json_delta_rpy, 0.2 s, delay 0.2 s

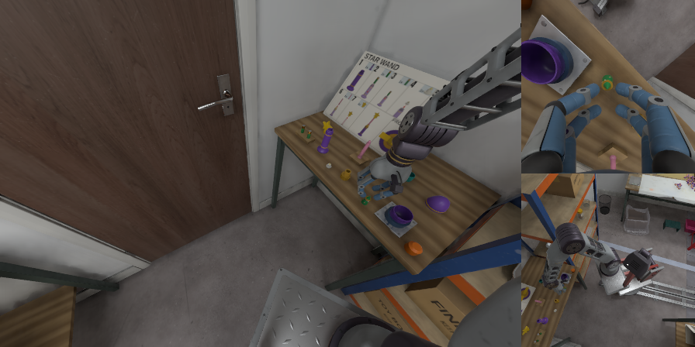R 733 37 846, 0 -1 -100, -17 98 -1, 22, tips 18 -19 146, 18 19 147, -18 19 147, -18 -19 147. Base. Head 26 52. Camera 297 223 1327, 56 27 -78, 44 -90 0

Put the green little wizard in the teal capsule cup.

{"arm": {"grip": 0.11, "thumb": {"thumb_x": 0.0, "thumb_y": 4.7, "thumb_z": -0.7}, "index": {"index_x": 0.0, "index_y": -5.4, "index_z": -0.1}, "middle": {"middle_x": 0.0, "middle_y": -5.4, "middle_z": -0.1}, "ring": {"ring_x": 0.0, "ring_y": 5.4, "ring_z": -0.1}}}
